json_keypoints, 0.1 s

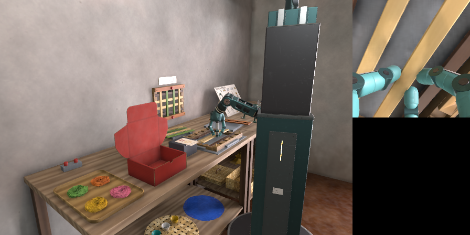R 85 365 46, 0 0 -100, -28 -96 0, 21, tips 0 -24 153, 14 8 150, -14 8 150. Base. Camera -1279 55 492, 89 39 -23, 39 -92 -3
{"arm": {"points": [84.8, 365.5, 166.3, 90.4, 384.9, 46.2, 79.0, 345.8, 46.3], "thumb": [0.0, -23.6, 152.7], "index": [14.0, 8.1, 150.2], "middle": [-14.0, 8.1, 150.1]}, "base": [0.0, 0.0, 0.000]}

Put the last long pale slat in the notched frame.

{"arm": {"points": [85.7, 367.3, 164.2, 90.3, 379.2, 44.1, 82.8, 354.2, 44.2], "thumb": [0.0, -13.8, 149.0], "index": [8.1, 4.9, 147.2], "middle": [-8.1, 4.9, 147.2]}}
